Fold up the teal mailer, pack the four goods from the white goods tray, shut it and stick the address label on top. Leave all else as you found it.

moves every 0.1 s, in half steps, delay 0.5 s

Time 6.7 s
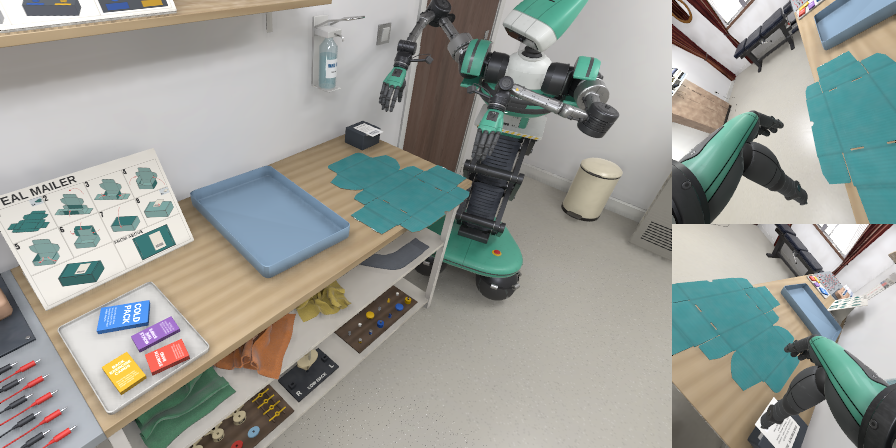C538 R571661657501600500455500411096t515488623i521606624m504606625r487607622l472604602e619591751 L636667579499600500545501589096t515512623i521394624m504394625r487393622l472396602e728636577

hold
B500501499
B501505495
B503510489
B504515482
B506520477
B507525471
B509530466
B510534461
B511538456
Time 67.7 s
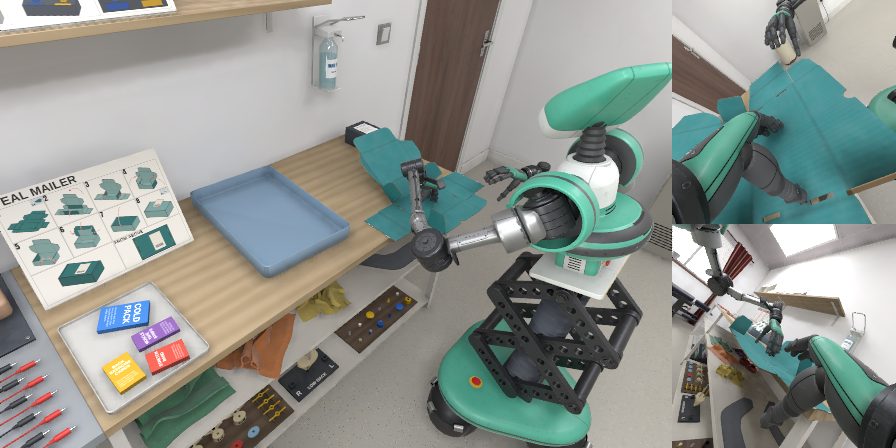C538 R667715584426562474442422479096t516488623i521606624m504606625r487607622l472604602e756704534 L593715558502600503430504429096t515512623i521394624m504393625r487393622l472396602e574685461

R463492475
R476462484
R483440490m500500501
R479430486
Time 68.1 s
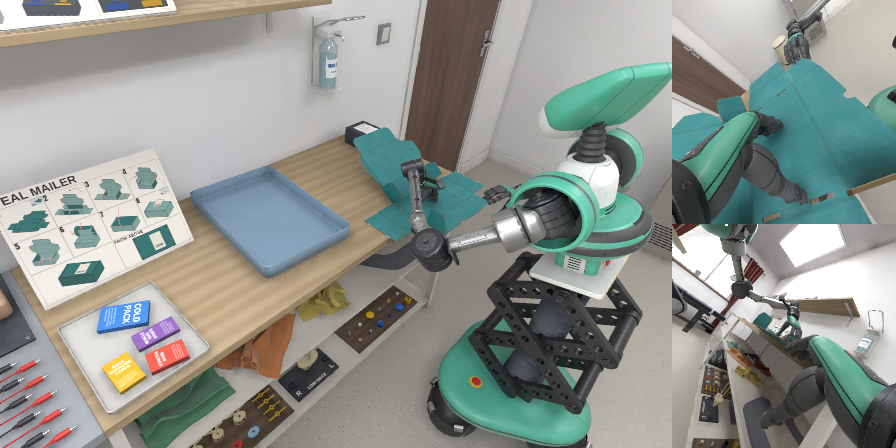C538 R667734580428561466445421473096t516488623i521606624m504606625r487607622l472604602e753706536 L593715558502600503430503429096t515512623i521394624m504393625r487393622l472396602e574685461

R465434473500500500500
R452446460
R443470453e495504488
R439494450e491508487
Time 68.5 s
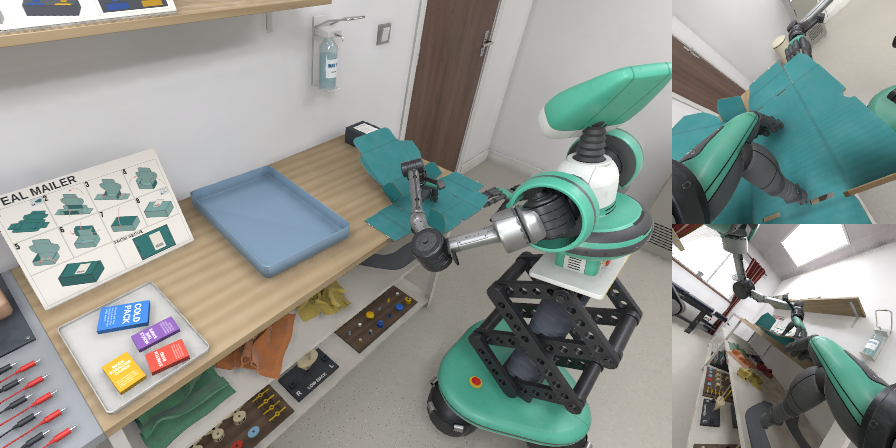C538 R661730575429561466445421473096t516488623i521606624m504606625r487607622l472604602e751708534 L593715558502600503430503429096t515512623i521394624m504393625r487393622l472396602e574685461

R445518453 Lm498502502
R456534464i501502499
R467542475
R476546482
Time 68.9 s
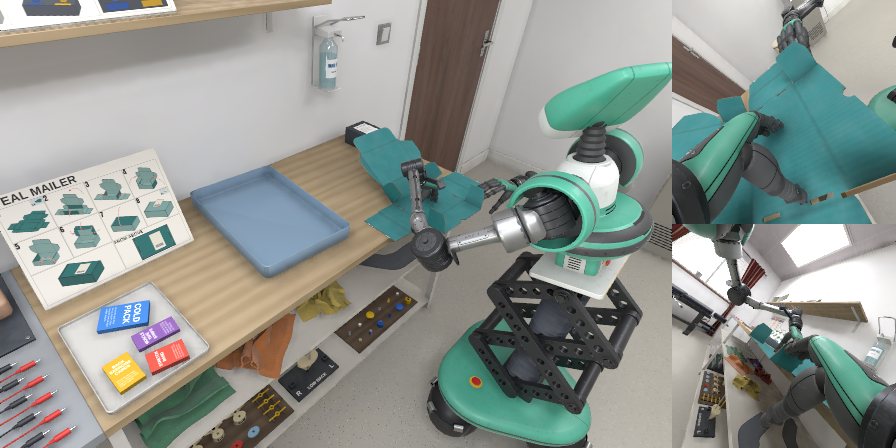C538 R654718568429562466445421473096t516488623i520604625m504606626r487607622l472604602e752707532 L593715558502600503430503429096t515512623i521394624m504393625r487393622l472396602e574685461

R485536489
Ri500499501
Rm500499500
Rm500498500
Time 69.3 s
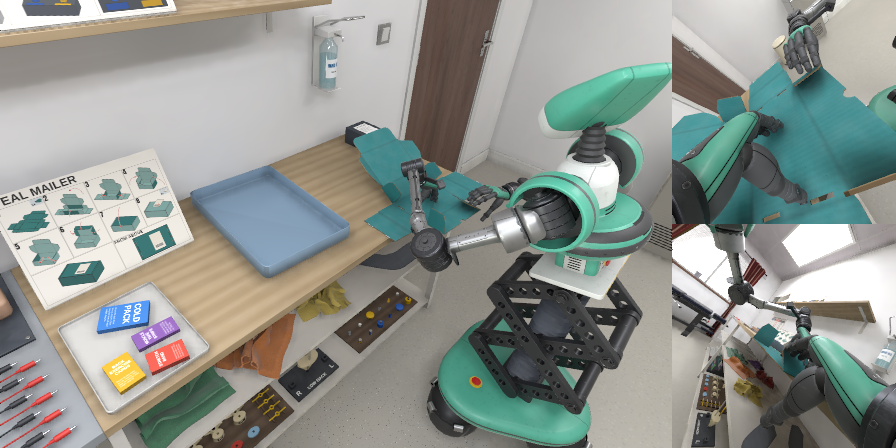C538 R644721559429561465445421473096t516488623i521606624m504606626r487607622l472604602e750709529 L593715558502600503430503429096t515512623i521394624m504393625r487393622l472396602e574685461

hold
R496504502m500497500
R479492508
R457476516i499499500m500497501 Lt502496500
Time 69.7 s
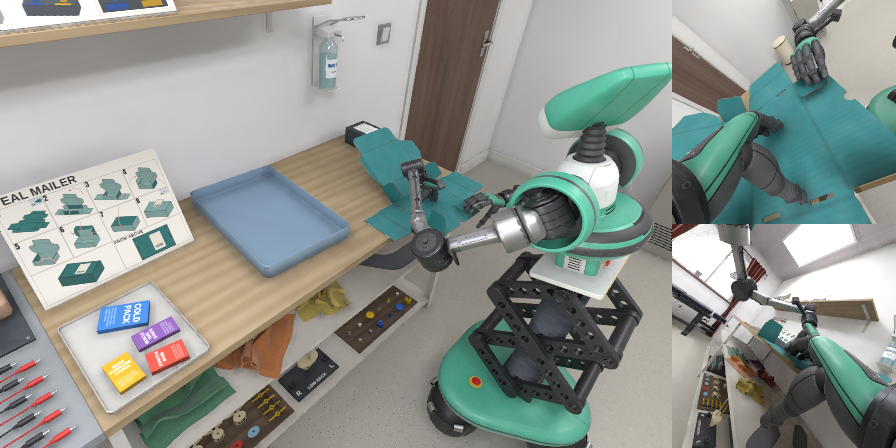C538 R641726557428561466445421473096t516488623i521607624m504608625r487607622l472604602e747710527 L593715558502600503430503429096t515512623i521394624m504393625r487393622l472396602e574685461

R447464509
R449458495
R463450490i500501500m500501500 Lt500499501i500501500m499502501r500503500l500502501
R478442496 Lt500494502i500504501r500506500l500504502
R486438505 Lt500488503i500506502m500504501
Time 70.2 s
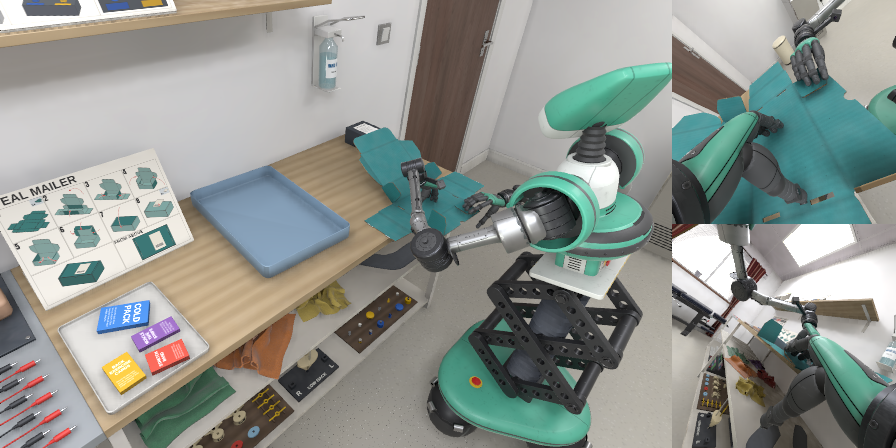C538 R640726557429561465445421473096t516488623i521606624m504607624r487607622l472604602e746711528 L593715558502600503430503429096t515512623i521394624m504393625r487393622l472396602e574685461

R487434511 Li500504501m500504501
R480434518t499504501 Lt500491502i500499500m500503501
R474438525 Lt500494502i500499500m500502501
R470448527t499507503 Lt500494502i500497499m499501501r500494500l500496498
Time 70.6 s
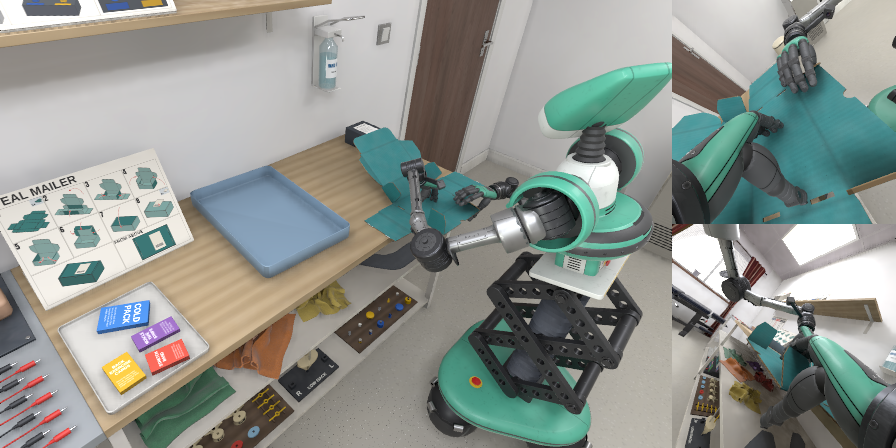C538 R631717557429561465445421473096t516488623i521606624m504605625r487607622l472604602e742713533 L593715558502600503430504429096t515513622i521395624m504394625r487394622l472396603e574685461

R469460527t499507503 Lt500496502
R476476520t498509503 Li500496499
Lt500497501m500500501
R516514498t497507502 Lt500498501
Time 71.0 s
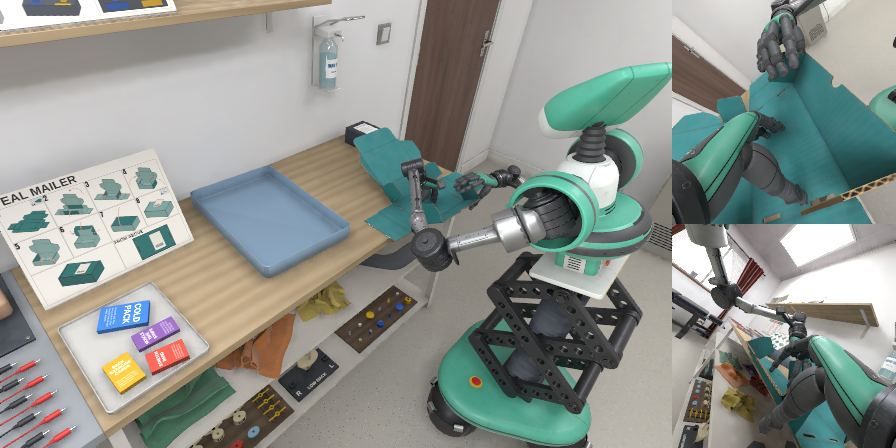C538 R628705559429561465445421473096t515483621i521606624m504606625r487607622l472604602e740713539 L593715558502600503430503428096t515512622i521400626m505394624r487399622l472399604e574685461

R543530488t496507502 Li500498499
R564528500t495504501 Lt500499500
R575512523t496501500
R577498547500498498500t497499499 L500508498i500499500m500500501
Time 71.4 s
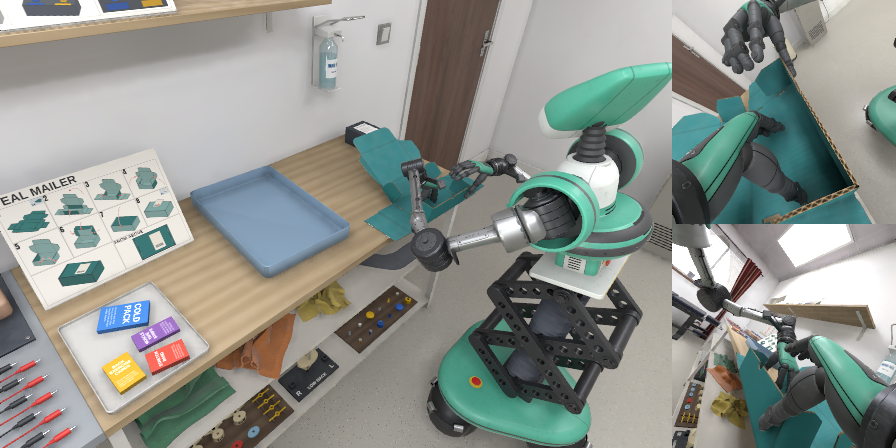C538 R623696563429561465445421473096t517486623i521606624m504606625r487607622l472604602e735713546 L593715558502600503430503428096t515512623i521399626m504394624r487393622l472396602e574685461

R574490559502498496500t500497499 L504486498496498500500i500498500m500498501r500502500l500501501
R557490573509494485500t502495499 L510468495496490500500t500494501i500504501m500504501r500507500l500505503
R536494579515488472500 L515452490498480500500t500490501i500511501m500510500r500512500l501509505
R514500581521486464500 L519454484498470500500t500491501i500512500m500511500r500512500l501509504
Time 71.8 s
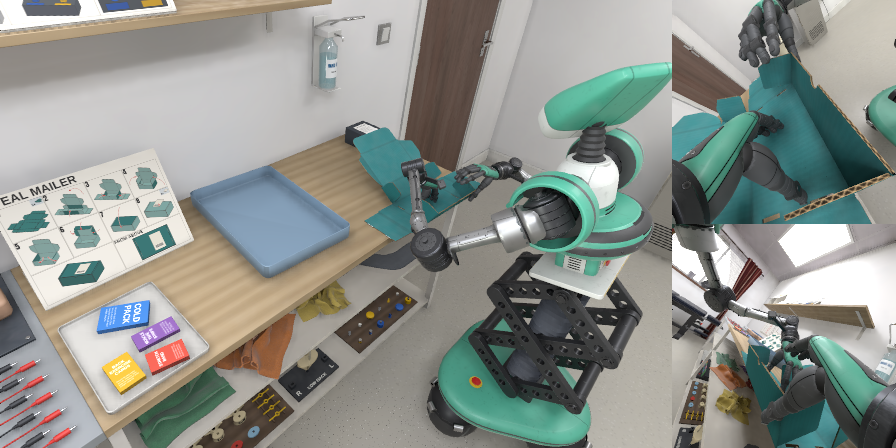C538 R631700562429561466445421473096t515493624i521606624m504606625r487607622l472604602e741712541 L593715558502600503431503428096t515512623i521396624m504394624r487393622l472395602e574685461

R495508577524486457500 L518458480498464502500t500493500i500508499m500511500r500505500l500504502
R478514564528488455500 L524464478498456500500t500495500i500501499m500506500r500504500l500502501e491488467
R465520552530490455500 L528466473502450500500t500495500i500502500m500501500l500502501
R456524539532490455500 L533470471504444500500t500498500i500501500m500502500l500502501
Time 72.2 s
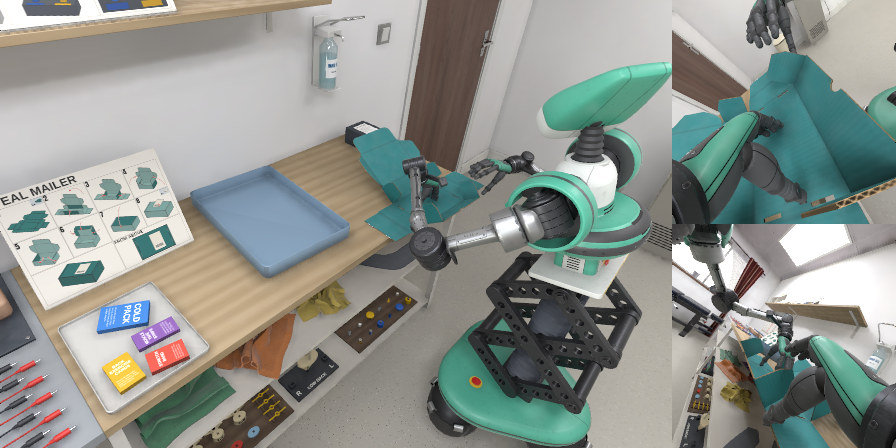C538 R645699573432565466442424470096t513490624i521606624m504606625r487607622l472604602e748708544 L594712558501600501433502426096t515510623i521396625m504393625r487396622l472397603e573685461

R453528533532490457500 L537472470504438498500
R455530531530492461500 L535482472502436498500
R458536526527494465500 L530492475500436498500
R472540517518496476500 L526502479496438496500
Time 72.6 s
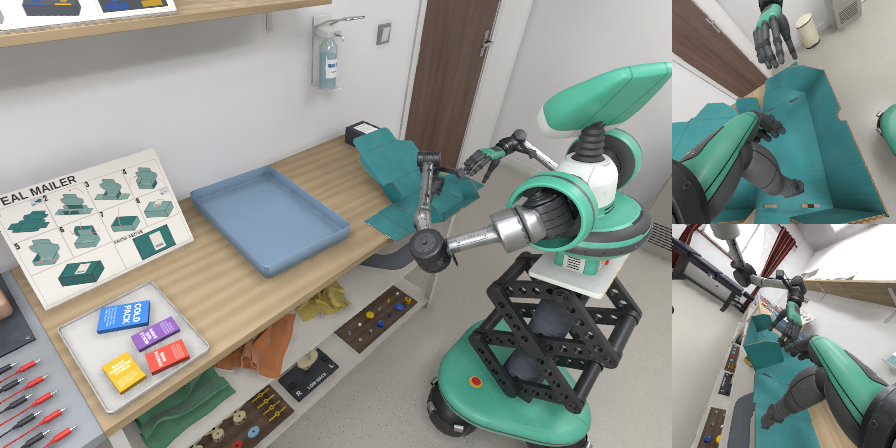C538 R646701588457586473428449453096t514488623i521606624m504606625r487607622l472604602e745698568 L598703554501600500453501412077t515500624i521408625m504407625r487406622l472405607e572683456

R488544505 L521512484492438497500
R498540500 L519520486489438495500
R502536498 L517524488490438497500
R502530498 L515528488490440497500
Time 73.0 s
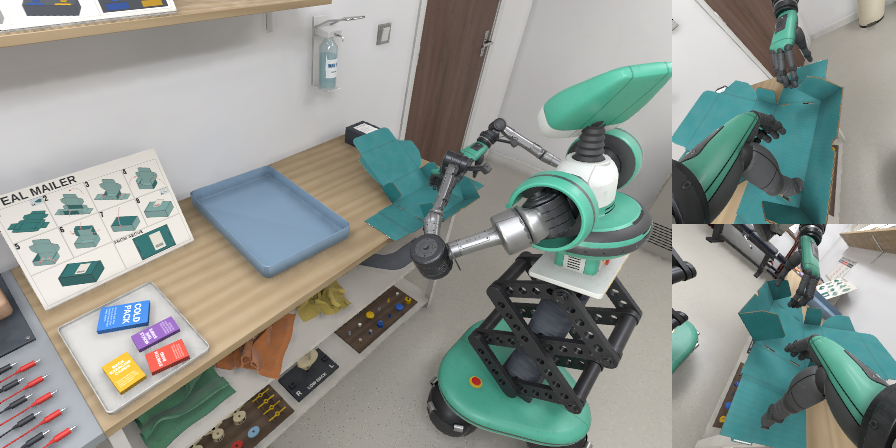C538 R638707597488599491421485441096t514488623i521606624m504606625r487607622l472604602e732689584 L605698548501600503494503400074t515498624i521409625m504409625r487408622l472407608e571683450

Rt501500500 L511532491494446501500
R500528500 L506538495503458508500
Rm499501502 L504544498512472515500
Rt502502501 L502548496518484522500
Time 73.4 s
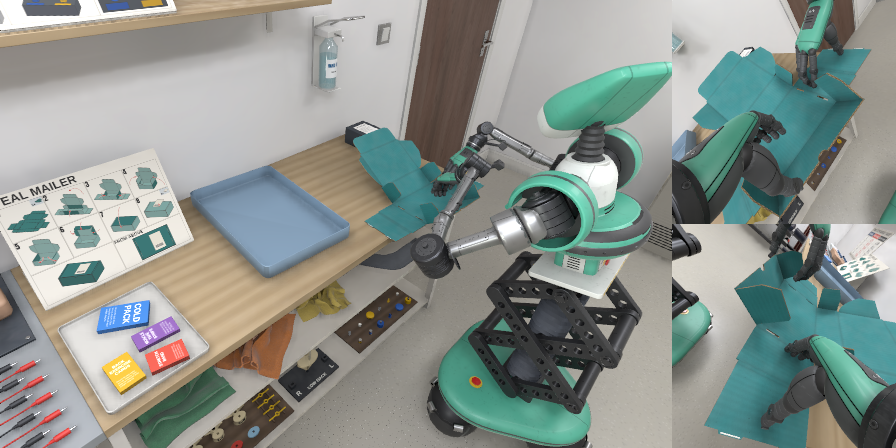C538 R634715599498600499421498439096t515488623i521606624m505606625r487607622l472604602e725689586 L609699544503600500538499407074t515498624i521409625m504409625r487408622l472407608e574687456

Rm498501503 L500548498523492526500e497506474
Rm498502503 L498534500516496519500
Rt502503501 L496516502507498507500
hold
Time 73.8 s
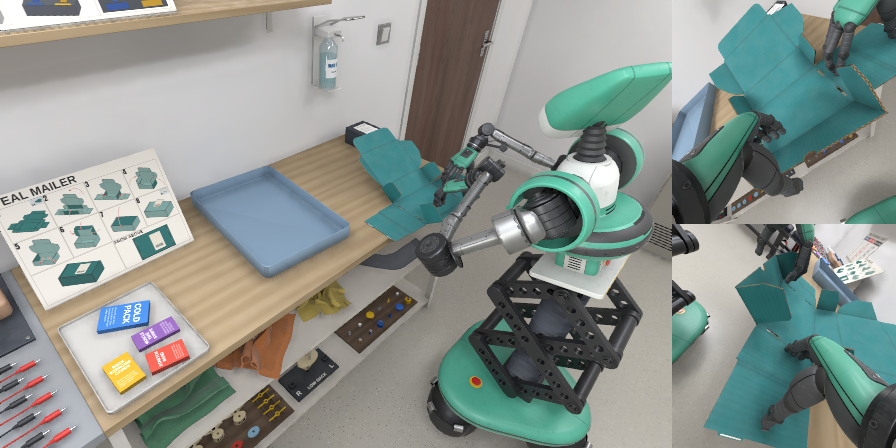C538 R634715599496600499421496439096t514486622i521606624m505606624r487607622l472604602e726689585 L612706542502600499570498428074t515498624i521409625m504409625r487408622l472407608e580692463

Rt502503501
hold
Rt502504501m498502501
L498500502
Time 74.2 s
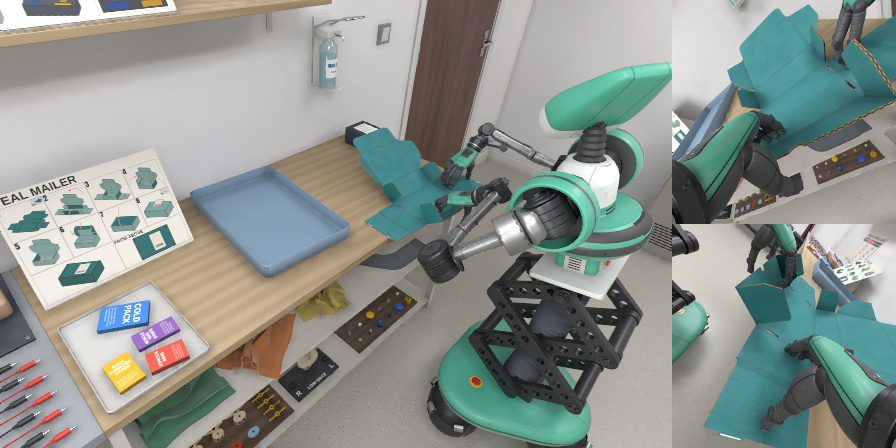C538 R634715599496600499421496439096t515486622i521606624m505605625r487607622l472604602e726689585 L612714541487598512574518436074t515498624i521409625m504409625r487408622l472407608e580694459

Rm497503501
Rt502504502
Rt502505502
hold
Rm497503501 L496500504
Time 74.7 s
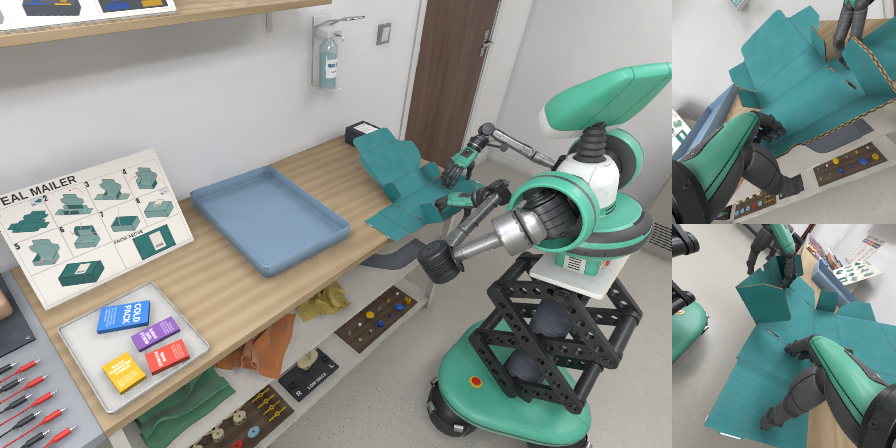C538 R634715599495600498421495439096t515487622i521606624m505606626r487607622l472604602e726689585 L612715541486598513574519436074t515498624i521409625m504409625r487408622l472407608e580694459

Rt503505502 L495500509
L486500519
L481496528496504496500
L479486530489510489500
L483480530484518481500
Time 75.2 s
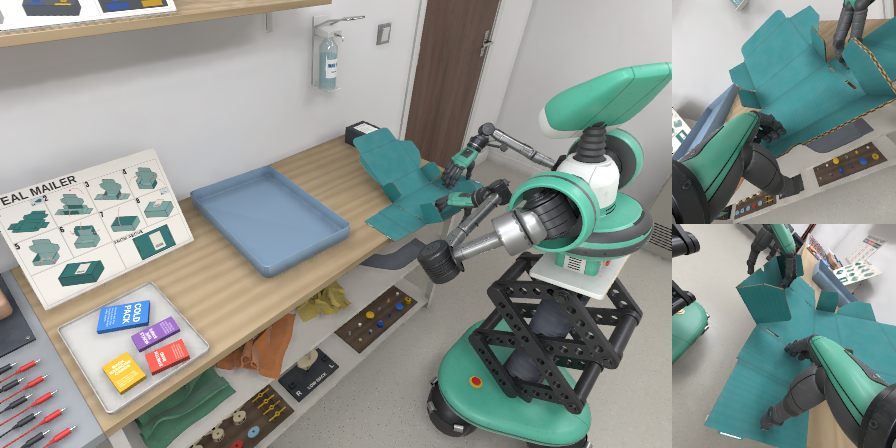C538 R634715599495600498421495438096t515487623i521606624m504606625r487607622l472604602e726689585 L612714541486598513574519436074t515498624i521409625m504409625r487408622l472407608e580694459

L485480528480520478500
Rm497504501 L486484525478520478500
L486486525476520478500
L484492526474518478500t500499501
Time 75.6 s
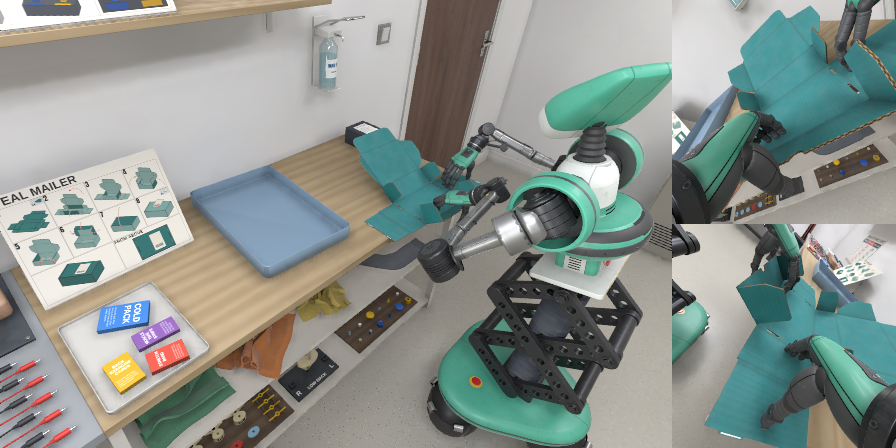C538 R635715599495600498421495438096t515488623i521606624m504606625r487607622l472604602e726689585 L610714544487598512574518435074t515498624i521409625m504409625r487408622l472407608e580693460

L482496524472512479500t500498501e498480538
Rm497503500 L480500524470508477500e496476543
L478502526470506479500t500496500e494468543
L482508524472502479500e494466541
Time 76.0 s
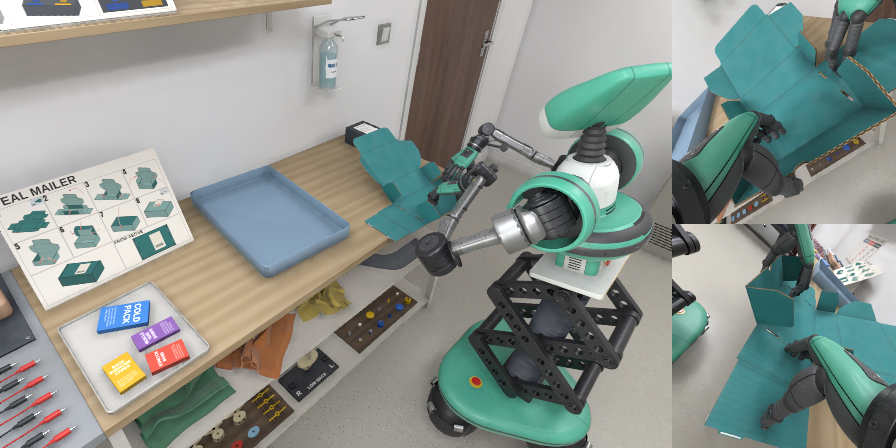C538 R635715599495600498421495438096t515488623i521606624m504606625r487607622l472604602e726689585 L608710549502600499566498425074t515499624i521409625m504409625r487408622l472407608e578690464

L490518517472500481500t501495500e493466533
R500518500499500494500t503504501 L497522510476500484500t501495501e496476524
R500494500m499502501 Le499486514
R504472504494498503500 L500516502t502494501
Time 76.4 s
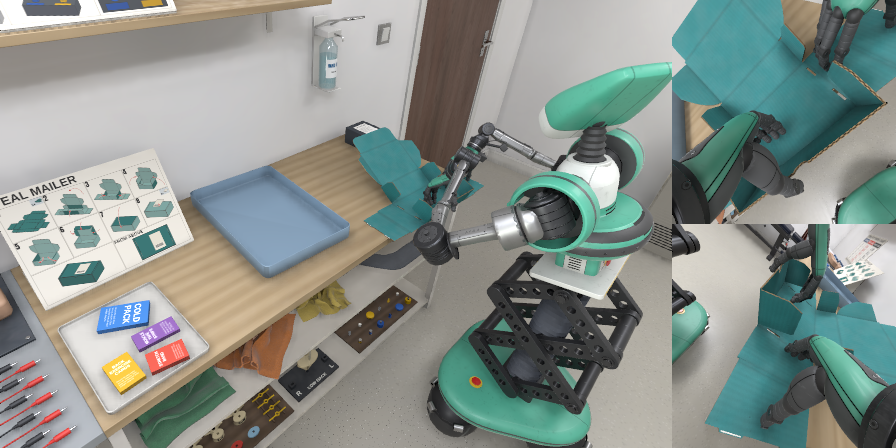C538 R635715599495600499421496438096t515488623i521606624m503607625r487607622l472604602e726689585 L606708552516596479556473421076t515500624i521409625m504409625r487408622l472407608e578687471

R519456506486500517500m501500501 Lt503493501
R537458510477502530500t498497499m502498500 L502516498496498500500i501496501
R550468513468502539500t497496499m502497500 Lt503492502i502495501m500498501
R552476515464502544500 Li502495500
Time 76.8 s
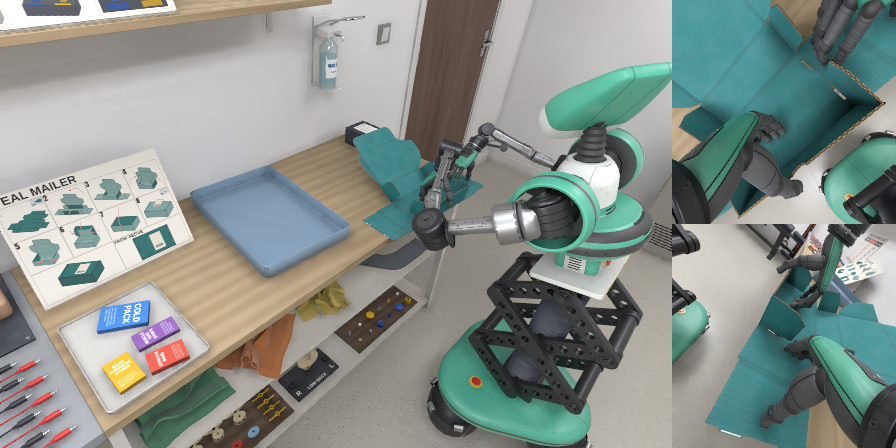C538 R635715599496600499421497438096t515489623i521606624m502608625r487607622l472604602e726689585 L604709554528588461549453427075t514500624i520410625m504409625r487408622l472407608e576680478

R554478517462502546500 Lt503492501i502494499
R552480515462502548500
R552482515462502548500 Li501493499
R546492514466502542500 Lt503492501i501493500
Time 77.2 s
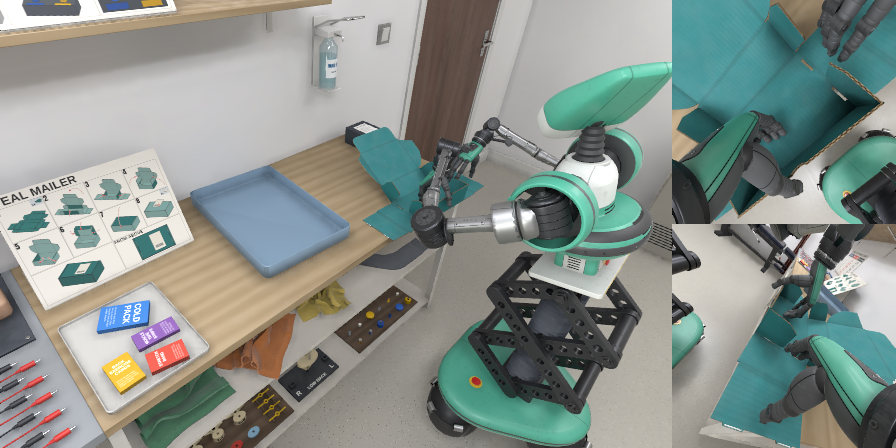C538 R638708600486599490423483439096t518492624i521606624m503609626r487607622l472604602e731689584 L604709555529587461549452428074t514500624i520412625m504410625r487408622l472407608e576679478

R535514511473500533500 Lt504492501
R523542506482500522500 Li501492500
R510568503 Li501492499
R502570502 Li501491499
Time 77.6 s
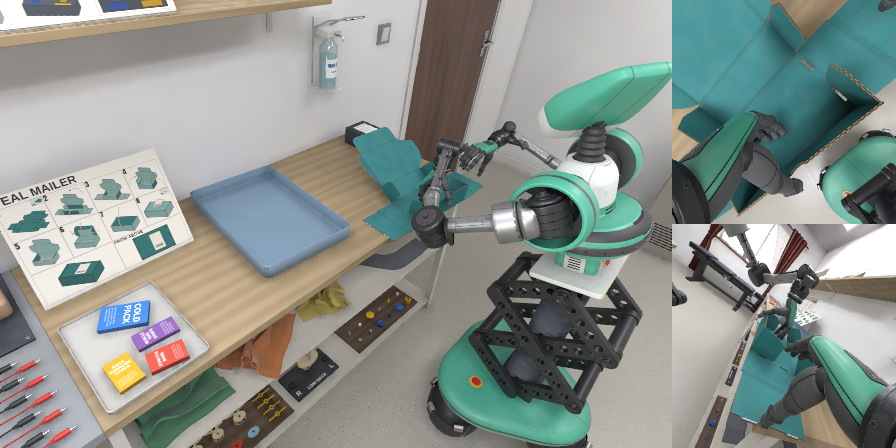C538 R648702602456583467434445449096t515488623i521606624m504607626r487607622l472604602e739694576 L604709555529587461549452428073t514498624i521411625m504409625r487408622l472407608e576679478

R498544502 Lt502494501
Lt502495500i501490498
hold
Li502489498m500498500
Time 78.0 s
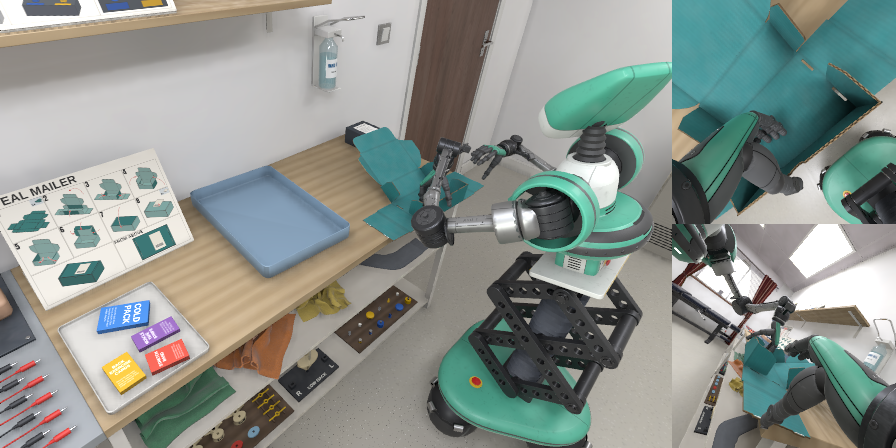C538 R655703603437562454450422462096t515488623i521606624m504607626r487607622l472604602e739700569 L604709555528588461549452428071t515497625i521411626m504409625r487408622l472407608e576679478

Rt500499500i500501500
Rt500495498i500506497m500503498r500501500 Lt501497500
Rt500487494i500513493m500511494r500507496l500503498 Li501488499
Rt501481489i500520487m500517489r500513492l499509494 Lt501498501
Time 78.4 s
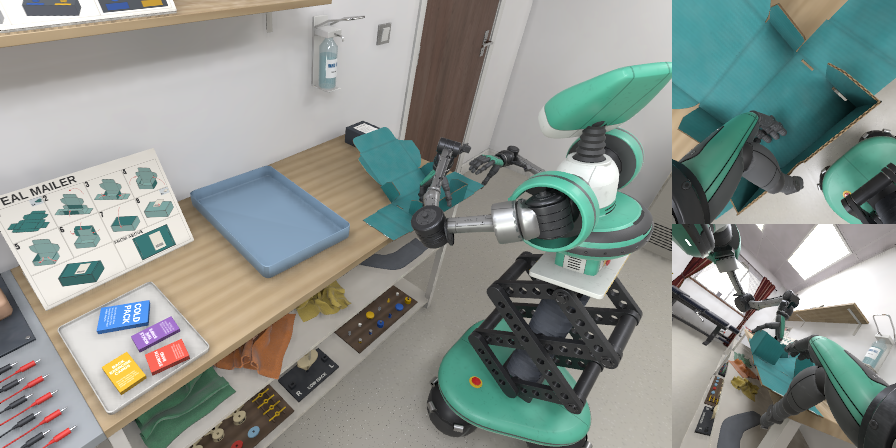C538 R655712603436561453451421463096t515488623i521606624m504606626r487607622l472604602e737702567 L604709555528588461549452428070t516496625i521411626m504409625r487408622l472407608e576679478

Rt500482487i500521484m500517487r500516489l498517486
Rt499488489m500510491r500516488l498518484 Lt500498501i502487499
Rt499494493m500508492 Li502487498
Rm500505496r500507494l499506493
hold
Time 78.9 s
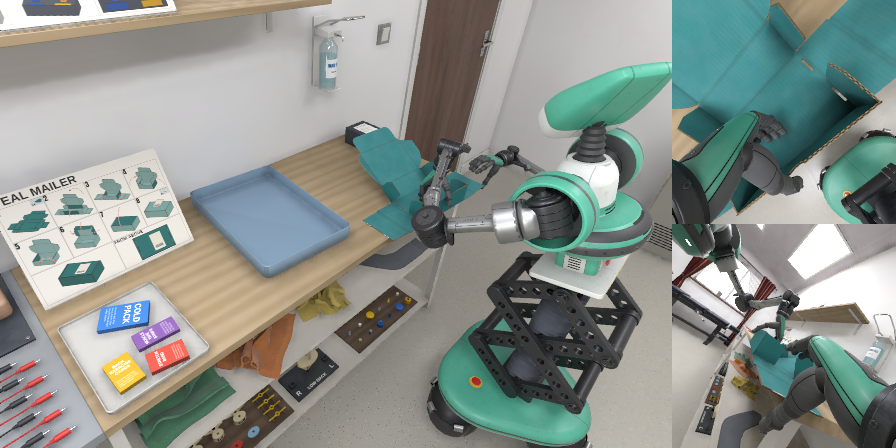C538 R655712603436561453451421463096t515480620i521612622m504613622r487611620l472605602e737702567 L604709555528588461549452428070t516496624i521411625m504409625r487408622l472407608e576679478

R494502497t500505505i500495504m500495505r500494505l502495506 Li502486498
R480504484498500502500t500511509i500489509m500489509r500487510l502489511
R467506471496500502500t500512510i500488510m500488510l502490511 Lt501497500i502485498
R461506468496500502500t500510507i501488509m500488509r500488508l501491508
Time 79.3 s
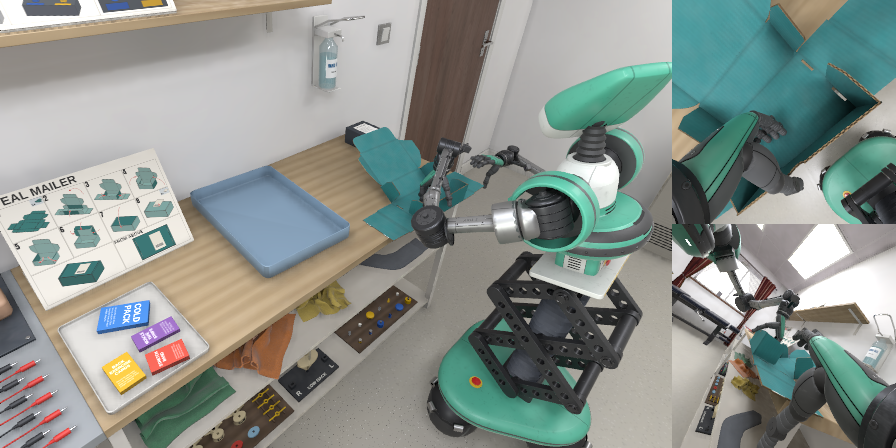C538 R655712603436562453451421463096t515464607i521630607m504628610r487628607l470623586e737702567 L604709555528588461550452428073t515497625i521411626m504409625r487408622l472407608e576679478

R465496471496500504500i501494504m500495504r500495503l500497503e497510488
R476476482496500504500t500504502i500494504m500494503r500496503l500496503 Lt500497500i502485497
R485454489496500504500t500501501i500499500m500499500r500497502l500496503 Li502484497
R487432491495500507500t501500498i500497501m500498500r500495503l500495503
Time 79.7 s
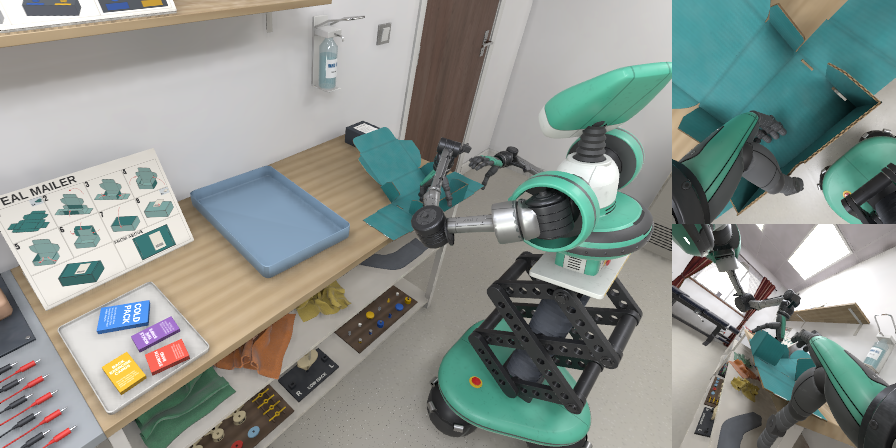C538 R653712601436561453451420464096t515471613i521623613m504623615r487622612l471617592e737703566 L604709555528588461550452428073t515498625i521411626m504409625r487408622l472407608e576679478

R483424488493500507500t501500499m500499500l500497502
R474422482495500507500 Li503483497
R464434485490504501500t500504502i500495503m500496503r500496502l500497502
R454458506479514486500m500496502 Li503483497
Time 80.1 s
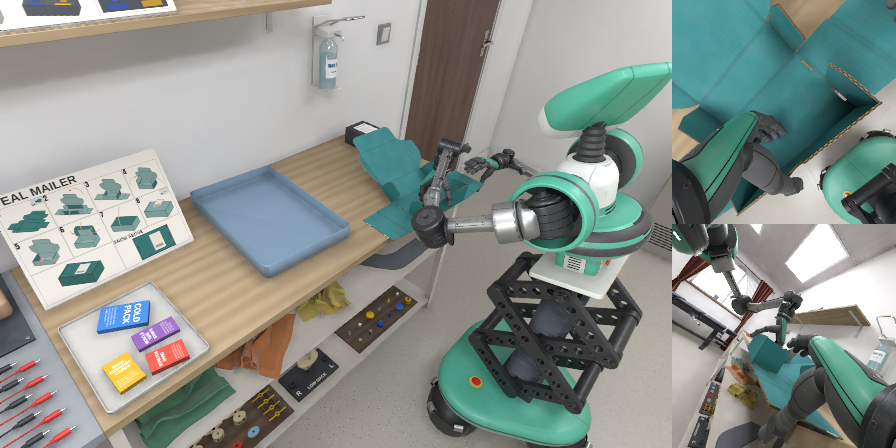C538 R648709596435558452453419466096t514475617i521614620m504614621r487614618l472610598e736705564 L604709555528588461550452428072t515497624i521411626m504409625r487408622l472407608e576679478

R449486529465522471500r500497501
R447502551456530462500t500504502i500496502m500497502r500497500l500498502e501480528 Li503482497m500499501
R446512562454534456500t500504502m500497502r500497500l500498502
R448516565451536455500t500504502i500497502m500497502r500497500 Lt501498501
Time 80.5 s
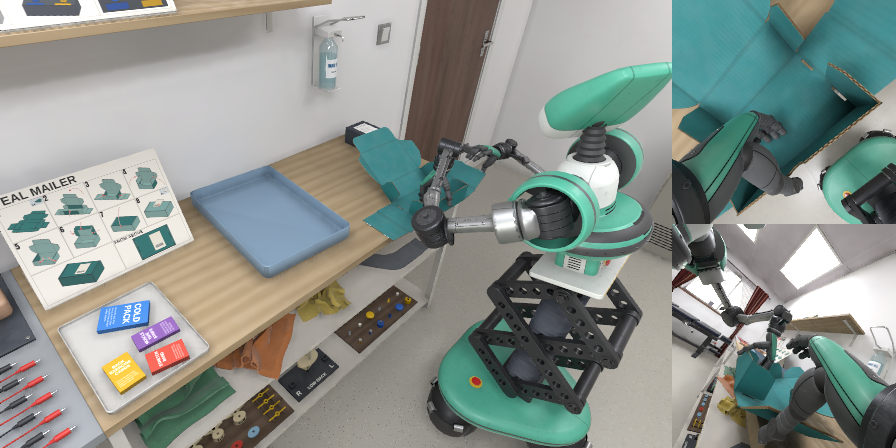C538 R644694593433554450456416468096t515475615i521611620m504612621r488609620l472607600e736705565 L604709555528588461550452428072t515497624i521410625m504408625r487408622l472407608e576679478

R450520563451536453500t500501501i500506497m500505497r500508497l501504497
R456526561451536453500t500501501m500506497r500509497l501506496
R459530558451536453500t500501501l500507495 Li502483496
R463534556451538453500
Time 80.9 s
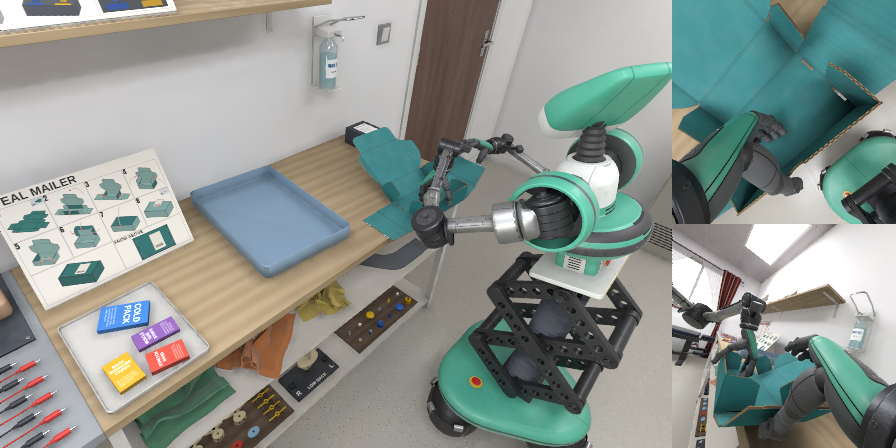C538 R634691599436555446436424498096t515480618i521606624m504608624r488605622l472604603e734703569 L604709555528588461550452428073t515497624i521410625m504408625r487408622l472407608e576679478

R465536552451536455500t500502501 Lt500497500m500501500
R464538546454534458500
R459534536458530466500t501506503i500496502m500496502r500496502l500495504
R451526517466524479500i500495503m500495503r500495503
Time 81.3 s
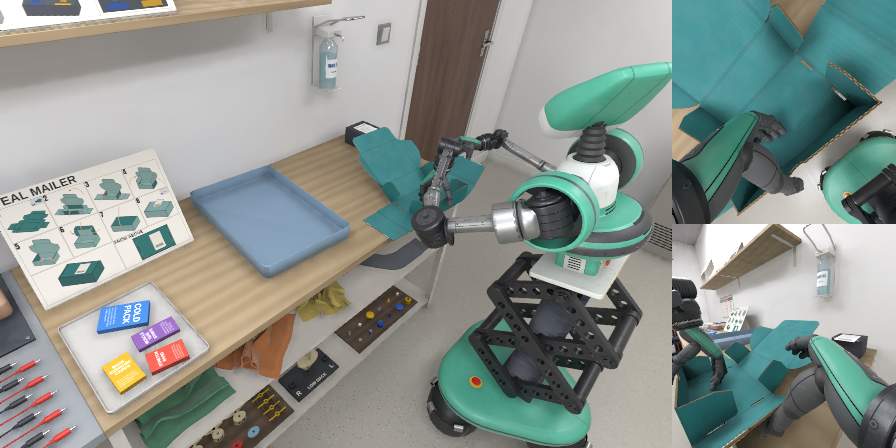C538 R624695611442556441419455537096t515481619i521610622m504611622r488611619l473607600e733696577 L604709555528588461550452428074t515498625i521409626m504408626r487408622l472407608e576679478

R447518495473510489500m500495503e459498512 Lt500498500i502486498
R448508477481490494500i500499500m500499500
R453498468485474495500t502510503i500496501m500498500
R464490461485468495500t502515504i500494502m500496500
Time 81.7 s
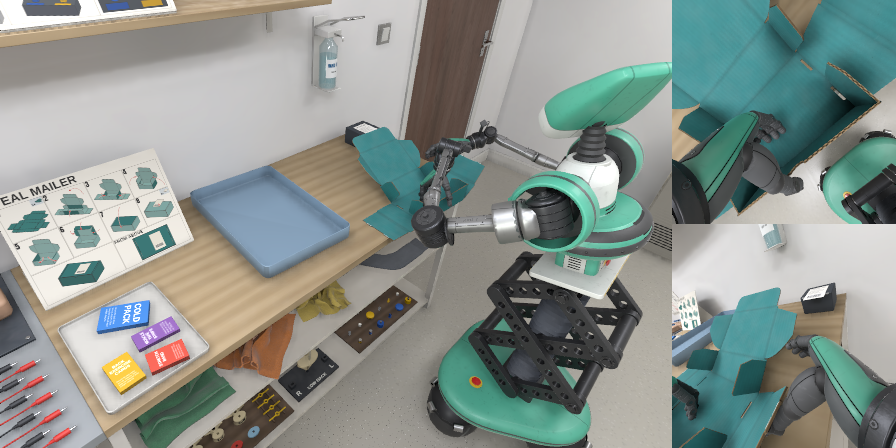C538 R617702620444552435424498564096t513482620i521611621m504612622r488612619l472610598e730689584 L604709555528588461550452428074t515497625i521407625m504409626r487408622l472407608e576679478

R478482458485468495500t502517504i500493502 Lt500498500i502486498
R498472454483470496500i500494502m500496501
R514468456482476498500t502504501i500498501m500499501 Li502487498
R524470457482482500500t502501500i500497501m500495500r500490500l500492504
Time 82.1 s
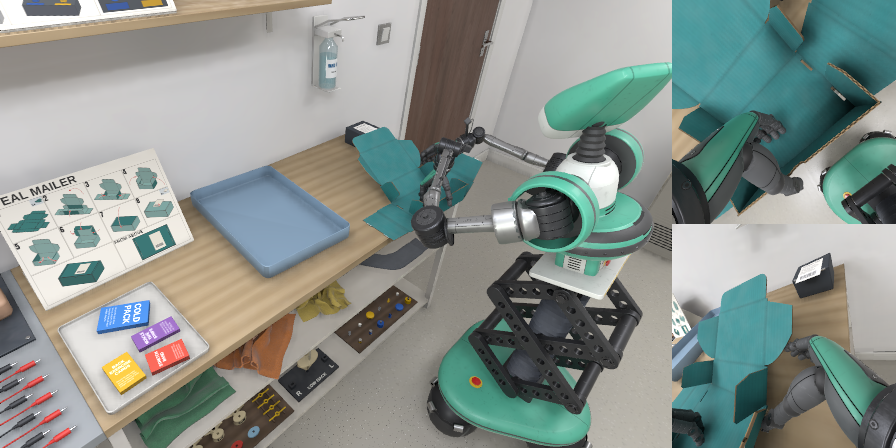C538 R607704618448545427424516564096t513486622i521607623m504607625r488607621l472604602e721688587 L604709555528588462550453427074t515497624i521408625m504409626r487408622l472407608e576679478

R528474459486488499500t501497500i500498501m500496500r500488500
R526484457t501496499i500499500m500497500 Lt499499500
R518494458t501496499
R504506461498506500500t501497499 Li502487497
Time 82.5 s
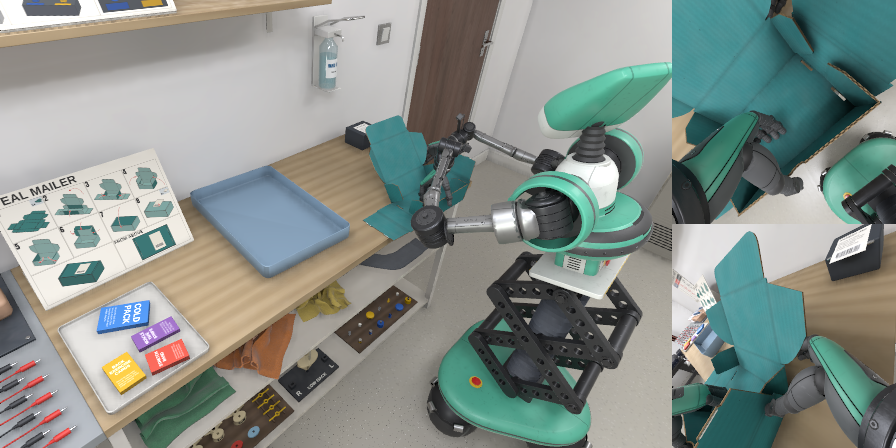C538 R605699608467537413413524543084t514503626i521599626m504603625r488607622l472604602e710686589 L604709555528588462550453427073t515497624i521408626m504409626r487408622l472407608e576679478

R493514467498514500500t501497500
R485520469500520500500t501498500l500499501
R483522473500522502500r500499501e535510485
R486526477499522506500t500494499i500505499m500507500r500508501l500507496
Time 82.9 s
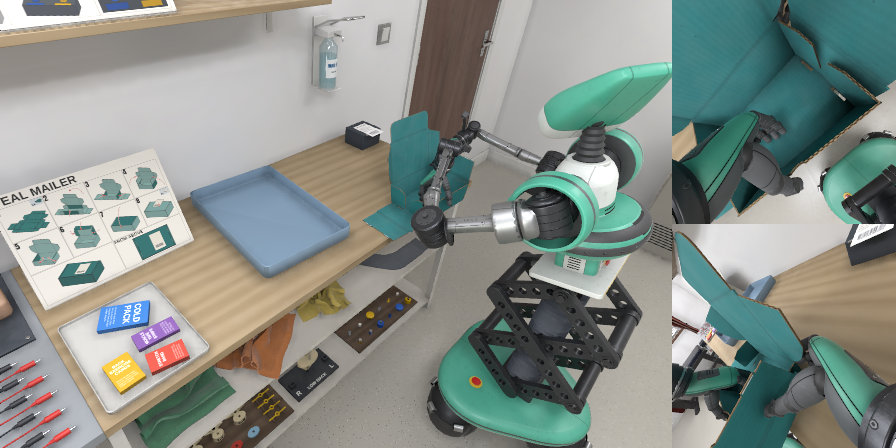C538 R611694599473530408410527535085t514499626i521600626m504599625r488596622l472597606e714687588 L604709555528588462550453427074t515497624i521408626m504409626r487408622l472407608e576679478

R490532481499518508500i500506499r500509500l500508496 Li502488497
R495536488499514510500
R498536496501512508500t495498499i500502499
R500538500503510508500t493498499r500501500 Lt500497501i501489499
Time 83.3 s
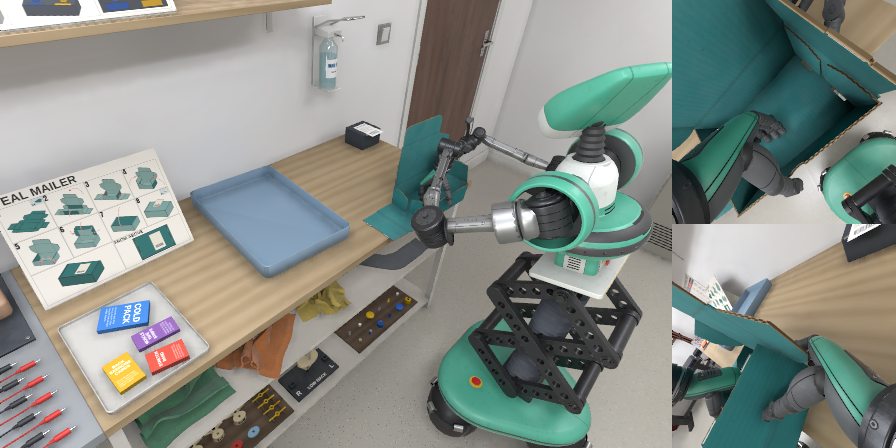C538 R610696593463530412414527544089t515495625i521599626m504599626r488598621l472596606e721690585 L604709555528588462550453427074t515498624i521408625m504409626r487408622l472407608e576679478

R500528500t490497499
R500520500502504502500t488498499i500504499
Rt486499499
Rt484500499i500504498 Li501490499
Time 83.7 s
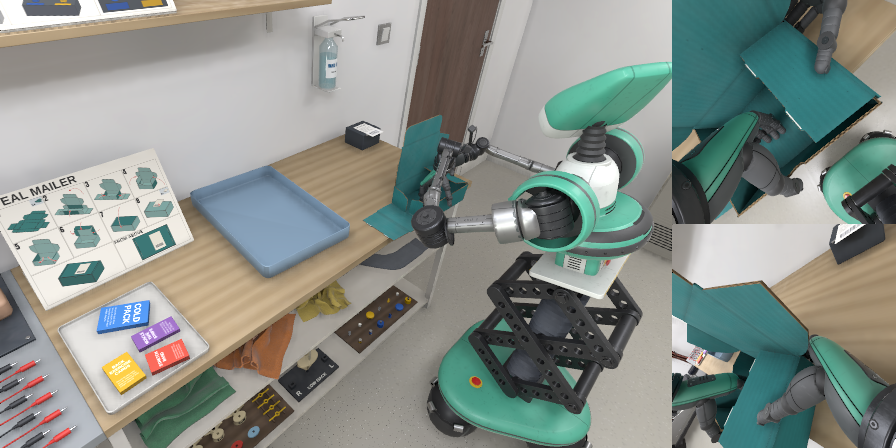C538 R608701591452526416418522553096t522489624i521603625m504606626r488606621l472604602e727693582 L604709555528588462550452428074t515498624i521408624m504409625r487408622l472407608e576679478

R498502502500500500500t483500499i500503499 L498502502500500500500
Rt480501499 Lt500496500
Rt481501499 Li501492499
Rt483502499i500501500 Li501497500
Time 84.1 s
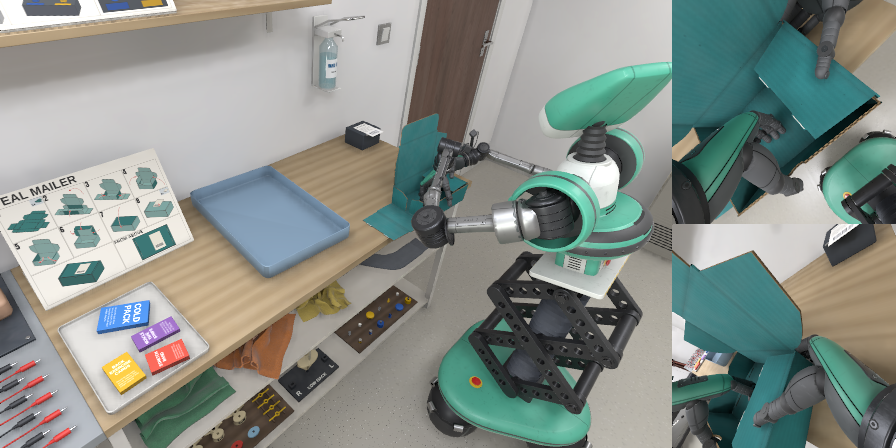C538 R608703591448525418420521557096t525487623i521604625m504606626r488607621l472604602e728695579 L604709555528588462550452427075t515498625i521407625m504409626r487408622l472407608e576679478

Rt483502499i500499501 Lt500499500i500498500
R500514502 Li500500499
R500526502504500504500 Lt500501500i500501500
R502534502509500505500 Li500502500
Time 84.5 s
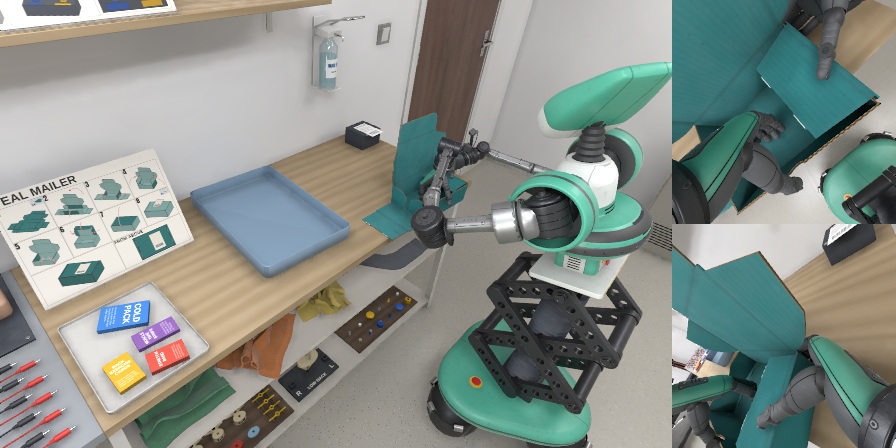C538 R608702591449524418420522556096t519486623i521607624m504606626r488607621l472604602e728695580 L604708555528588463550453427075t515496625i522403625m504409626r487408622l472407608e576679478

R502534500t481503499 Li500503501
Rt477505499 Lt501501500i500504500
Rt474505499 Li500505500
Rt471507499
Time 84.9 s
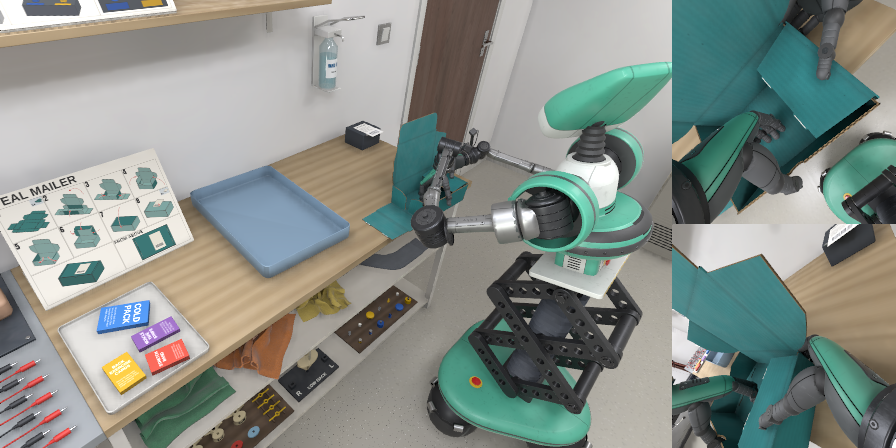C538 R608702591448524418420522557096t517487623i521605624m504606626r488607621l472604602e728695580 L604708555528588462550453427075t515496625i522403625m504409626r487408622l472407608e576679478

Rt469508499 L498498500500500500500t500504500i499500500m500497500r500497500l500498499
Rt468509498 L498476496512506503500t500510500i499492501m500491500r500491500l500493497
Rt467509498 L497454492524510504500t500514499i500487500m500486500r500489500l500490495
Rt467510498 L499442488536512496500i500489499m500488500r500488500
